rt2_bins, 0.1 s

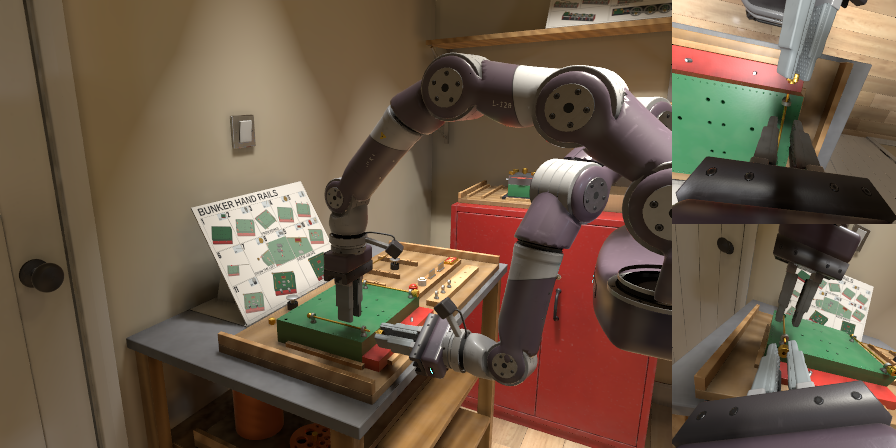R 469 134 81, 100 -4 -9, 1 -88 48, 15. L 544 135 111, 0 0 -100, -1 100 0, 20. Base. Camera 87 855 494, 54 -81 -24, -83 -55 -3

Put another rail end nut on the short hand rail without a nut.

0 129 128 128 128 128 128 254 128 127 125 128 128 128 202 128 128 128
